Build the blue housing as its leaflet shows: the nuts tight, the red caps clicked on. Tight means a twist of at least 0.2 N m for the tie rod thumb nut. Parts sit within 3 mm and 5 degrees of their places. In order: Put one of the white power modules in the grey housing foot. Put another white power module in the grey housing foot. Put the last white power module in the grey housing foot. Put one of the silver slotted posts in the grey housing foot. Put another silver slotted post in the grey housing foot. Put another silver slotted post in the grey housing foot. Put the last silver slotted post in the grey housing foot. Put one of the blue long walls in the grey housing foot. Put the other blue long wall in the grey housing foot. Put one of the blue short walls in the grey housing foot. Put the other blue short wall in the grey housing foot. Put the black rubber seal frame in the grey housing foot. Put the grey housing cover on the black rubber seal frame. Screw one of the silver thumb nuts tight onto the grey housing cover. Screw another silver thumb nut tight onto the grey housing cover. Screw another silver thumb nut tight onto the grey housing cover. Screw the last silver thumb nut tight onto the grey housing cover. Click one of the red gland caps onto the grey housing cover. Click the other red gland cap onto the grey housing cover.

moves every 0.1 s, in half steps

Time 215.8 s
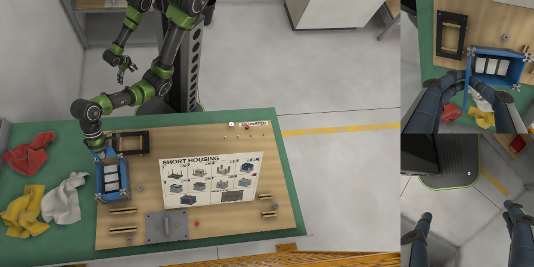C565 R407846511500600500436500423126t500425646i512574647m488574647e438734547 L419749345497600509519509402000t500509644i512492646m488492646e469729416

L501504502
L501506502
L501506502
L501506502
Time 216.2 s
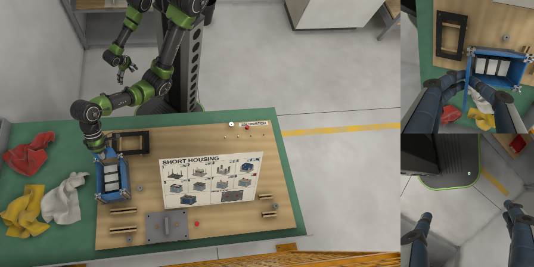C565 R407846511500600500436500423126t500425646i512574647m488574647e438734547 L419750345497600509519509402000t500509644i512492646m488492646e469729416

L501506502
hold
hold
hold
L501510502
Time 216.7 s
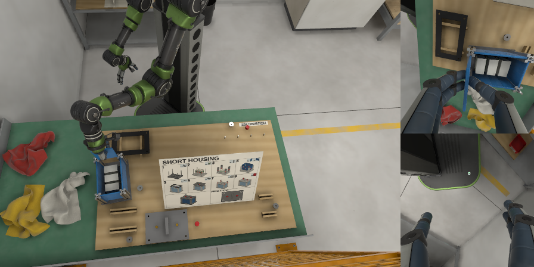C565 R407846511500600500436500423126t500425646i512574647m488574647e438734547 L419751345497600509519509402000t500509644i512492646m488492646e469729416

L501526502
L501556502
L503580501
L503596501
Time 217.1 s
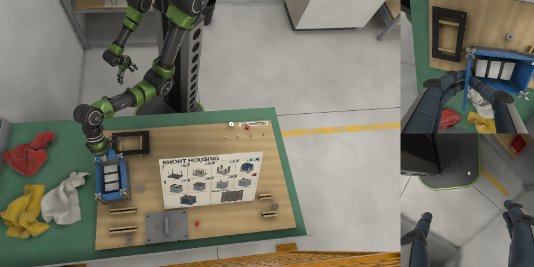C565 R407846511500600500436500423126t500425646i512574647m488574647e438734547 L419759345498600509519509402000t500509644i512492646m488492646e471731418

L504596503
L501578502
L502558504
L501536502
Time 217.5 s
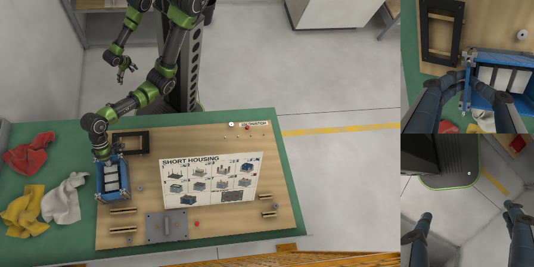C565 R407846511500600500436500423126t500425646i512574647m488574647e438734547 L419773345498600509519509402000t500509644i512492646m488492646e474732421

L501520502
L501510502
L501506502
hold
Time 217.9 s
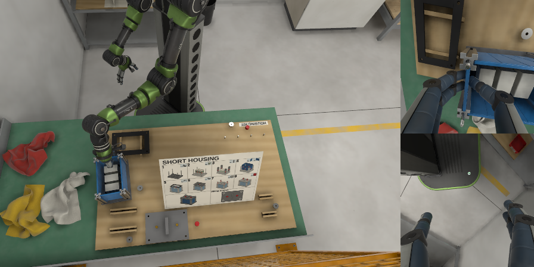C565 R407846511500600500436500423126t500425646i512574647m488574647e438734547 L419777345497600509519509402000t500509644i512492646m488492646e474733421

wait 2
Lt500482491i500518490m500520488
Lt500494498i500507497m500507497
Lt500501500i500499500m500499500
Lt500502500i500498500m500498500
Lt500503500i500497500m500497500
Lt500504500i500496500m500497500
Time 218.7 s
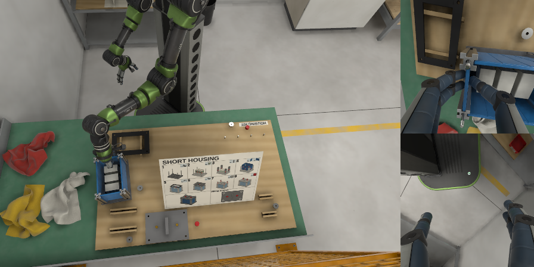C565 R407846511500600500436500423126t500425646i512574647m488574647e438734547 L419777345497600509519509402005t500512645i512489646m488489646e474733421

Lt500513500i500488500m500488500
Lt500520500i500480500m500480500
hold
Lt500510500i500489500
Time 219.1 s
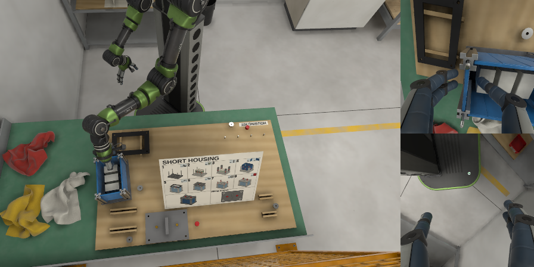C565 R407846511500600500436500423126t500425646i512574647m488574647e438734547 L419777345497600509519509402039t500529645i512473646m488473647e474733421

Lm500495500
hold
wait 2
L501494502
L501462502
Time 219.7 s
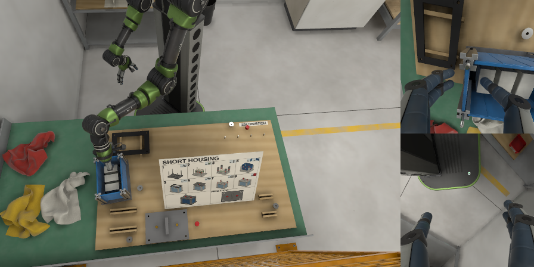C565 R407846511500600500436500423126t500425646i512574647m488574647e438734547 L419777345497600509519509402047t500533645i512468646m488468646e474733421

L503428505
L505406522497500499500
L513410548497502499500
L521444584495504498500
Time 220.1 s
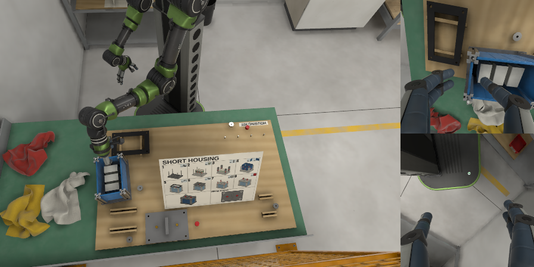C565 R407846511500600500436500423126t500425646i512574647m488574647e438734547 L419764348497600507518508402047t500533645i512468646m488468646e474733422

L530486609495506498500
L536526624494506497500
L539548622494508497500
L540566615495508498500
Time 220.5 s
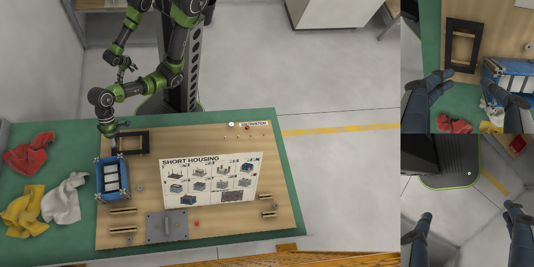C565 R407846511500600500436500423126t500425646i512574647m488574647e438734547 L425764368499600503515503401047t500533645i512468646m488468646e484739436

L539576604495508498500
L533582589497506499500
L528580571497504499500
L517574543
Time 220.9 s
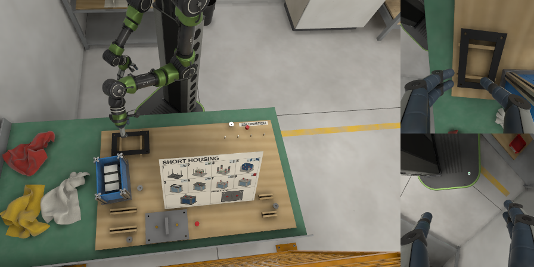C565 R407846511500600500436500423126t500425646i512574647m488574647e438734547 L431778384500600500511500401047t500533645i512468646m488468646e498741449

L510566522500502500500
L503548505
L501530502
hold
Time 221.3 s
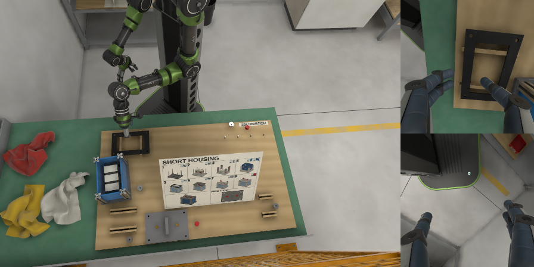C565 R407846511500600500436500423126t500425646i512574647m488574647e438734547 L431787386500600500510500401047t500533645i512468646m488468646e501741451

hold
hold
hold
L502514499
L502530499
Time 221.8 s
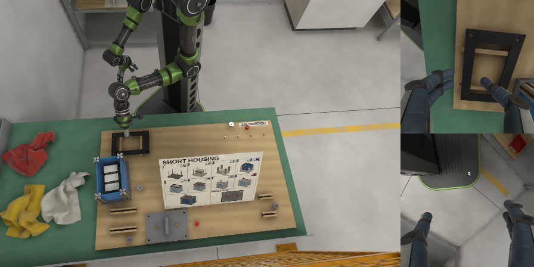C565 R407846511500600500436500423126t500425646i512574647m488574647e438734547 L432788386500600500510500401047t500533645i512468646m488468646e501741451

L503544501
L501546502
L501540502
L501532502
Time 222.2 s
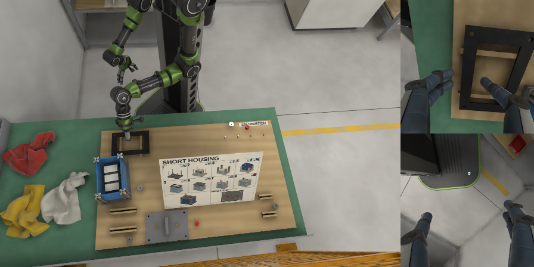C565 R407846511500600500436500423126t500425646i512574647m488574647e438734547 L432796386500600500510500401047t500533645i512468646m488468646e502741451

L501522502
L501514502
hold
hold
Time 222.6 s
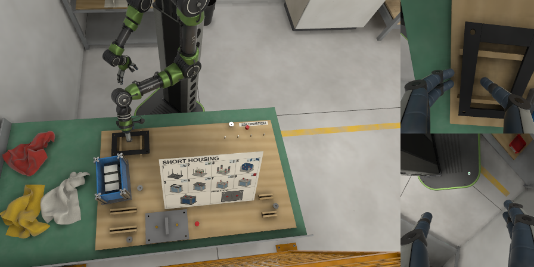C565 R407846511500600500436500423126t500425646i512574647m488574647e438734547 L432799386500600500510500401047t500533645i512468646m488468646e502741451

hold
Lt500496500i500504500m500504500
Lm500505500
Lt500496500i500504500
Lt500496500i500504500m500505500
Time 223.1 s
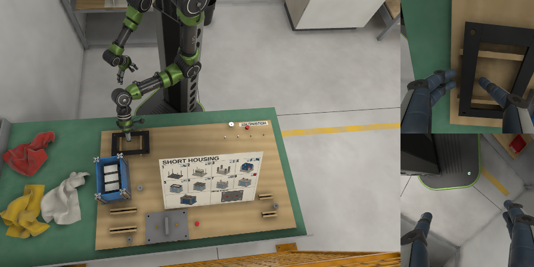C565 R407846511500600500436500423126t500425646i512574647m488574647e438734547 L432799386500600500510500401039t500529645i512472646m488473646e502741451

Lt500496500i500504500m500505500
Lt500496500i500504500m500505500
Lt500496500i500504500m500505500
Lt500496500i500504500m500505500
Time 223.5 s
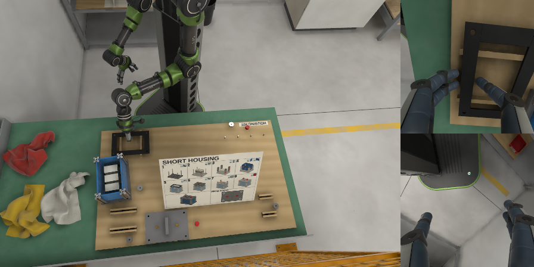C565 R407846511500600500436500423126t500425646i512574647m488574647e438734547 L432799386500600500510500401029t500524645i512477646m488479646e502741451

Lt500496500i500504500m500505500
Lt500496500i500504500m500505500
Lt500496500i500504500m500505500
Lt500501500i500504500m500499500
Li500504500
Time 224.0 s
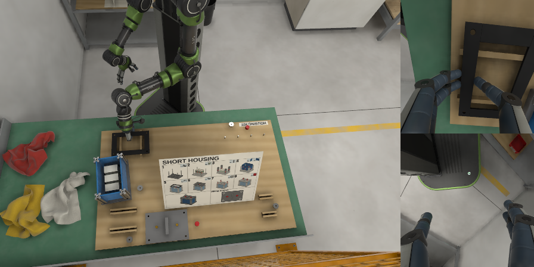C565 R407846511500600500436500423126t500425646i512574647m488574647e438734547 L432799386500600500510500401023t500521645i512482646m488481647e502741451

Lt500497499i500501500m500504499
Lt500490497i500505498m500509497
Lt500485495i500509496m500513496
Lt500484494i500511496m500513496
hold
L501494502m500513495
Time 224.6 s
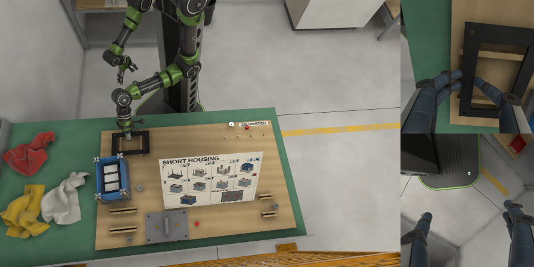C565 R407846511500600500436500423126t500425646i512574647m488574647e438734547 L432799386500600500510500401019t500519645i512483646m488483647e502741451

L500468500
L496436502
L483406502498496501500
L471392505496492500500
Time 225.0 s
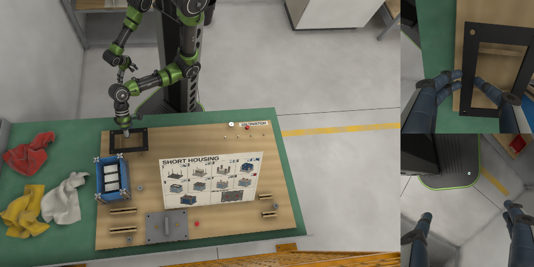C565 R407846511500600500436500423126t500425646i512574647m488574647e438734547 L430788386499600500511500401019t500519645i512483646m488483646e501741451

L456386503494488501500
L447386499496484500500
L441392489496478502500
L440398474496472502500
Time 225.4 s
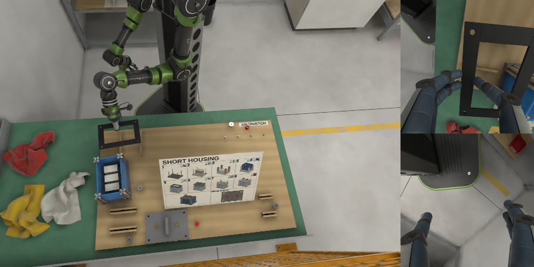C565 R407846511500600500436500423126t500425646i512574647m488574647e438734547 L421769385499600497522497402019t500519645i512483646m488483646e492741445

L440414449499466503500
L444432426501458502500
L446454406503454501500
L451470399503452501500
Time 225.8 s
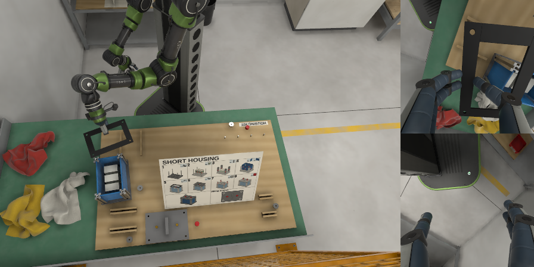C565 R407846511500600500436500423126t500425646i512574647m488574647e438734547 L411758373499600497545498411019t500519645i512483646m488483646e474736434

L458482402503456501500
L465488412503460501500
L474490428502468499500
L478492444502474499500
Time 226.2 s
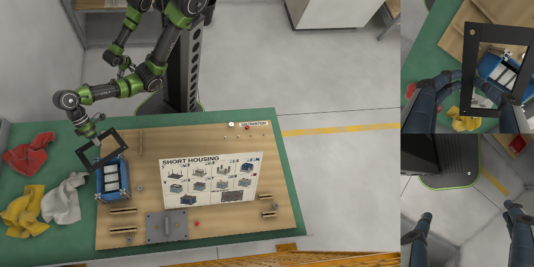C565 R407846511500600500436500423126t500425646i512574647m488574647e438734547 L405756358499600499564500423019t500519645i512483646m488483646e461728422

L488494466500484500500
hold
L501498497
hold
hold
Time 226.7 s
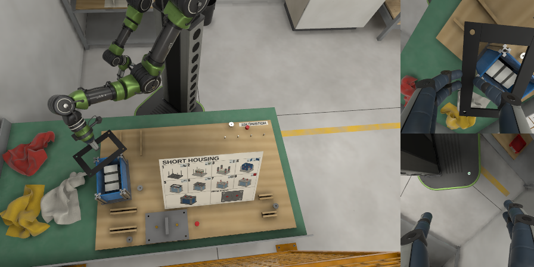C565 R407846511500600500436500423126t500425646i512574647m488574647e438734547 L403756354499600499568500427019t500519645i512483646m488483646e458725418

hold
B502496504
B505489510
B508481518
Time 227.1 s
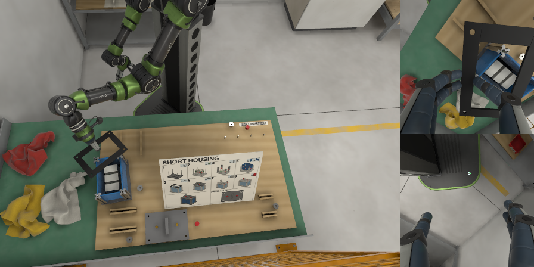C565 R404846510500600500438500422126t500425646i512574647m488574647e435734548 L404756354499600499569500428019t500519645i512483646m488483646e457725418

B511474525
B515466533
B518459539
B521453545
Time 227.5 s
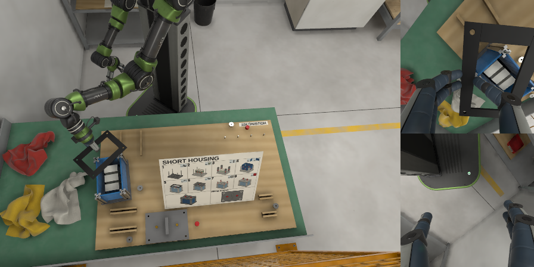C565 R387846508500600500446500416126t500425646i512574647m488574647e417734548 L403756352499600499576500435019t500519645i512483646m488483646e450725421

B524449550
B527444555
B528440559
B530437562
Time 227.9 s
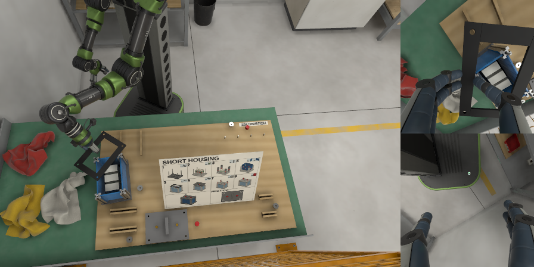C565 R361846500500600500461500408126t500425646i512574647m488574647e385734545 L402756349499600499586500449019t500519645i512483646m488483646e438725425

B531436564
B532435564
B531435564
B531435564
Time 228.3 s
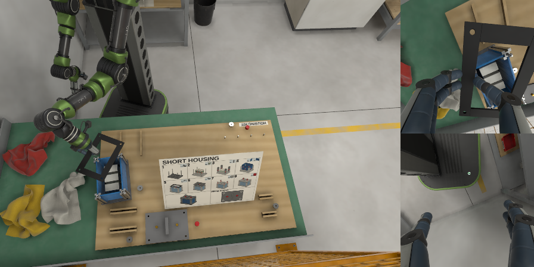C565 R333846486500600500479500402126t500425646i512574647m488574647e348734534 L401756345500600499594500466019t500519645i512483646m488483646e423725426

B530437562
B529440559
B527443556
B524447552
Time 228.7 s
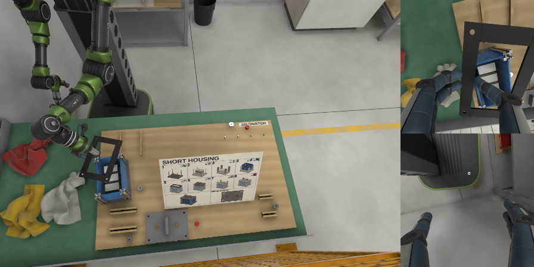C565 R310846468500600500496500400126t500425646i512574647m488574647e317734518 L402756341500600499598500482019t500519645i512483646m488483646e409725425

B521453546
B519459540
B516465534
B512472527
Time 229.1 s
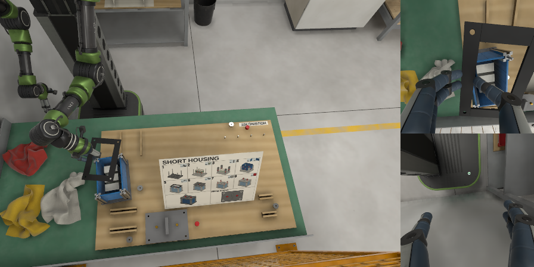C565 R297846455500600500507500400126t500425646i512574647m488574647e296734504 L402756339500600499600500494019t500519645i512483646m488483646e399725423

B509480519
B505488512
hold
hold
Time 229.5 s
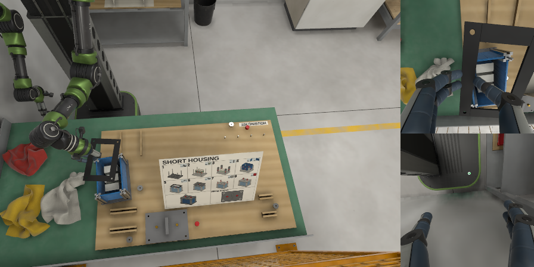C565 R294846451500600500510500401126t500425646i512574647m488574647e290734499 L403756338500600499600500497019t500519645i512483646m488483646e396725422

hold
hold
hold
hold
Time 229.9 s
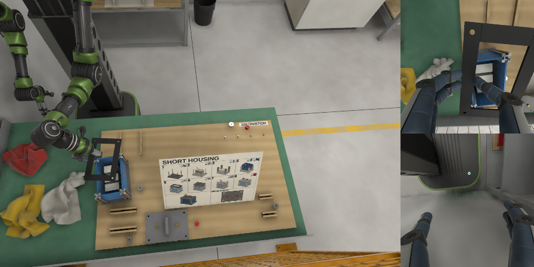C565 R294846451500600500510500401126t500425646i512574647m488574647e290734499 L403756339500600499600500497019t500519645i512483646m488483646e396725422

hold
hold
hold
L510494474500488500500
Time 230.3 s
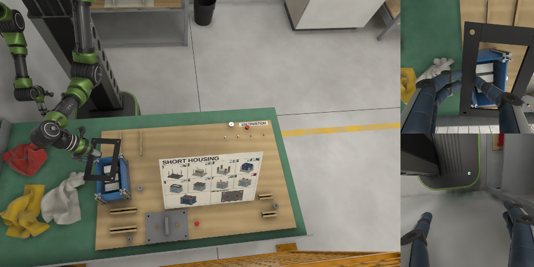C565 R294846451500600500510500401126t500425646i512574647m488574647e290734499 L403756339500600499600500497019t500519645i512483646m488483646e396725422

L519492443500478500500
L524496419498468499500
L523504421498468499500
L517520444498476499500
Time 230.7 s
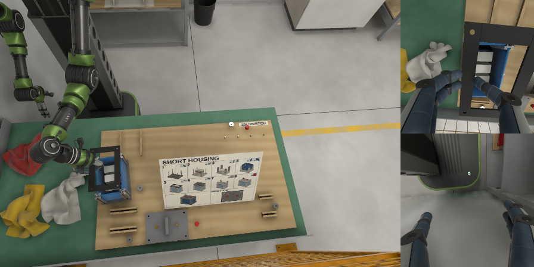C565 R294846451500600500510500401126t500425646i512574647m488574647e290734499 L407756326501600499599500514019t500519645i512483646m488483646e397716411

L511530470
L505532491498494501500
L502522499
L500514500
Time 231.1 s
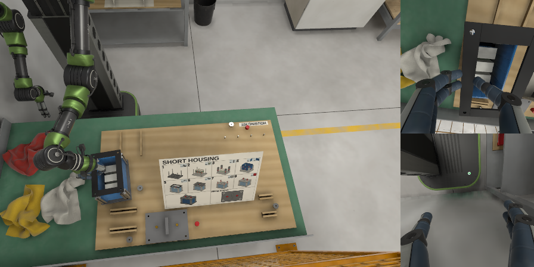C565 R294846452500600500510500401126t500425646i512574647m488574647e290734499 L408761323500600498598500518019t500519645i512483646m488483646e398712407

L499508502
L499506502
hold
hold
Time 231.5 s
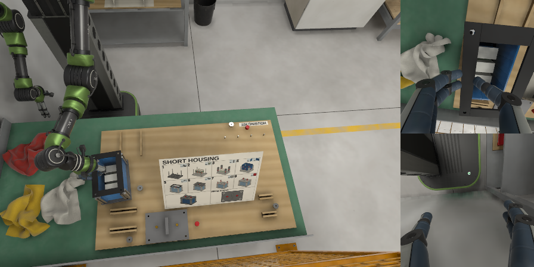C565 R294846451500600500510500401126t500425646i512574647m488574647e290734499 L408763323500600498598500518019t500519645i512483646m488483646e398712407

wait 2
L499500502
L499506504
L497510503502500499500
L498512506
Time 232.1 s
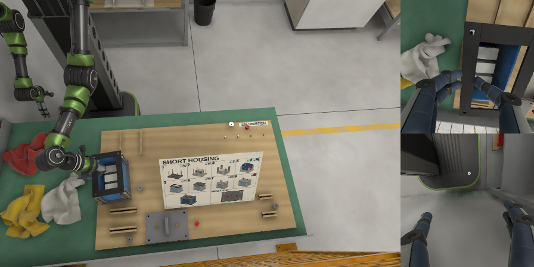C565 R294846451500600500510500401126t500425646i512574647m488574647e290734499 L408763323500600498598500518019t500519645i512483646m488483646e397712407

L499510504
L499508502
L499508502
L499508502
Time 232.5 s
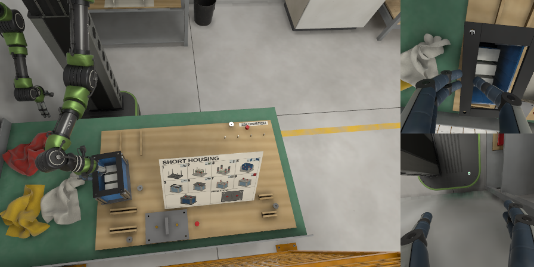C565 R294846451500600500510500401126t500425646i512574647m488574647e290734499 L407766323501600499598500518019t500519645i512483646m488483646e397712407

L501510502
L501510502
L501510502t500486495i500510497m500514495
L501508502
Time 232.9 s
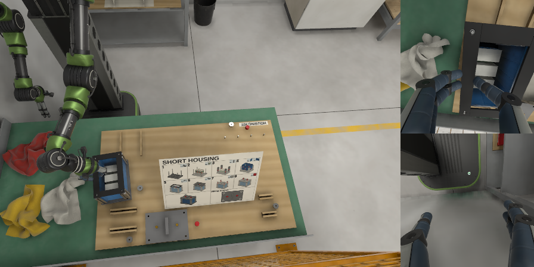C565 R294846451500600500510500401126t500425646i512574647m488574647e290734499 L407768323501600499598500518019t500519645i512483646m488484646e397712407

L499508502
L499508502
hold
hold
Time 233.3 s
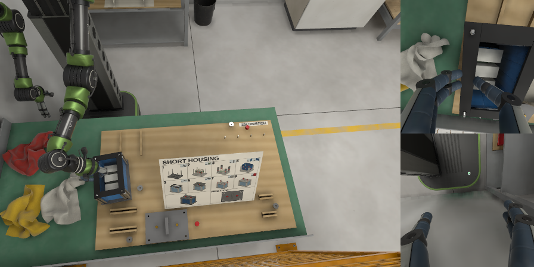C565 R294846451500600500510500401126t500425646i512574647m488574647e290734499 L407769323501600499598500518019t500519645i512483646m488484646e397712407

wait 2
L500498500499500502500
L502498501
hold
L503498505
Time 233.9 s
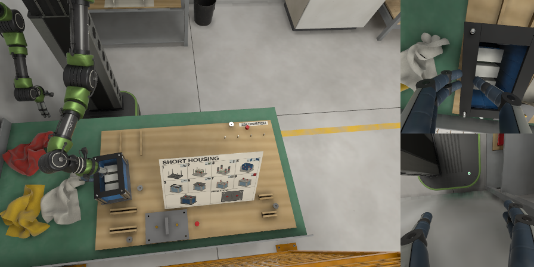C565 R294846451500600500510500401126t500425646i512574647m488574647e290734499 L407770323500600499598500518019t500519645i512483646m488484646e397712407

hold
L500500506
hold
L498500506
L497500503
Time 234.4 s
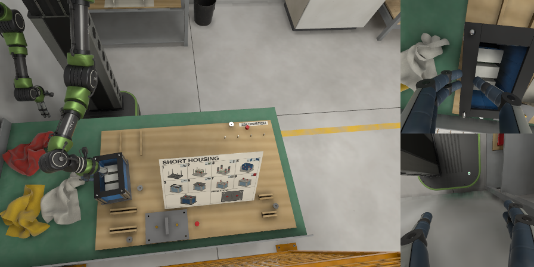C565 R294846451500600500510500401126t500425646i512574647m488574647e290734499 L407770323500600499598500518019t500519645i512483646m488484646e398712407

hold
L498500501
L500500500
hold
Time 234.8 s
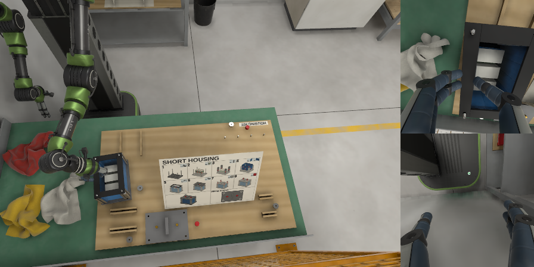C565 R294846451500600500510500401126t500425646i512574647m488574647e290734499 L407770323500600499598500518019t500519645i512483646m488484646e397712407

L501500502
L501502502
L501504502
L501504502
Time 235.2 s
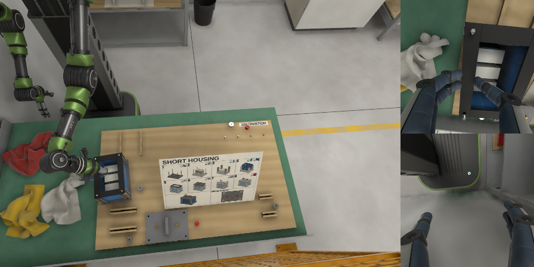C565 R294846451500600500510500401126t500425646i512574647m488574647e290734499 L407771323500600499598500518019t500519645i512483646m488484646e397712407

hold
hold
hold
L499500502t500489497i500508498m500511496
Lt500496499i500503499m500504499
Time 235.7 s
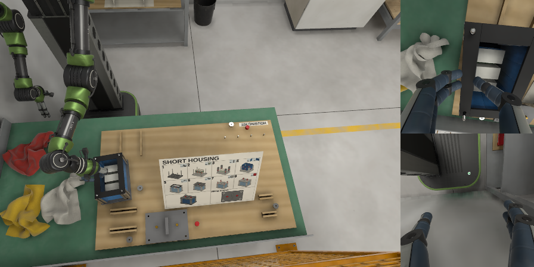C565 R294846451500600500510500401126t500425646i512574647m488574647e290734499 L407771323500600499598500518019t500519645i512483646m488484646e397712407

Lt500501500i500499500m500499500
Lt500502500i500498500m500498500
Lt500503500i500497500m500497500
Lt500504500i500496500m500496500
Lt500507500i500492500m500492500
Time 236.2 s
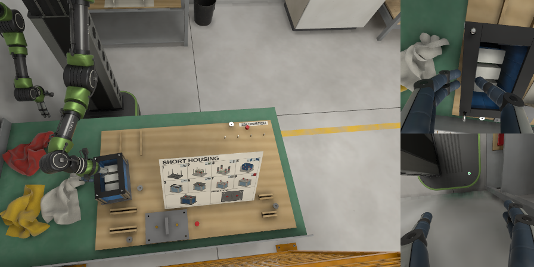C565 R294846451500600500510500401126t500425646i512574647m488574647e290734499 L407771323500600499598500518028t500524645i512479646m488479647e397712407

Lt500504500m500493500
Lt500503500
hold
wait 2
L501492502
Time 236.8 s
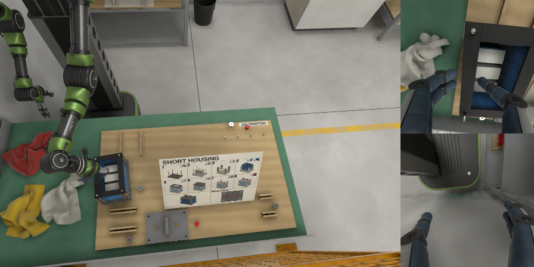C565 R294846451500600500510500401126t500425646i512574647m488574647e290734499 L407771323500600499598500518038t500528645i512473646m488473647e397712407

L501462502
L507430506
L530412519500502500500
L560416537
